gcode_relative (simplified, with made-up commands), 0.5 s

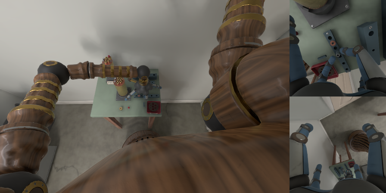R 108 -751 427, 0 0 -100, 0 100 0, 195, tips 0 -110 179, 109 0 179, 0 109 179, -109 0 179. L 459 -164 39, 0 0 -100, 100 -2 0, 26, tips 0 23 179, 146 0 157, 0 -23 179, -146 0 157. Base. Camera 93 -27 829, 39 -16 -91, -37 -93 0

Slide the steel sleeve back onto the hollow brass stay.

T2 G91 G1 X0.1 Y-0.8 Z-0.5 A0.0 B0.0 C0.0 S16.3
T2 M100 (thumb) 0.0 -4.7 -0.1
T2 M100 (middle) -0.1 3.8 0.1
